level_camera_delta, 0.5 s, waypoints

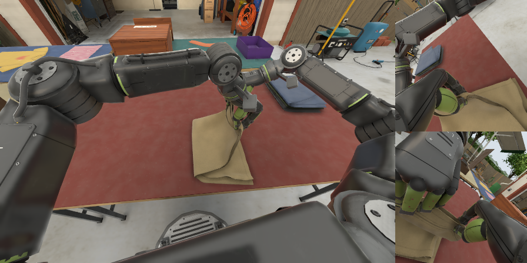R 131 326 420, -28 96 2, -96 -28 8, 0, tips 20 41 124, 22 55 127, 8 51 125, -13 47 122, -28 49 109. L 141 321 290, -6 100 -2, -96 -7 -27, 2, tips 13 -35 124, 21 -51 126, 4 -52 126, -13 -48 122, -28 -49 109. Base. Head -14 50. Camera 1243, 0 77 64, 100 0 0

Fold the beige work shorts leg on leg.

R500502499500500500500t502539475i497471485m497487493r500500500l500500500 L500503499500500500498t508455474i497527486m501515492r500501500l500500500 B500500500
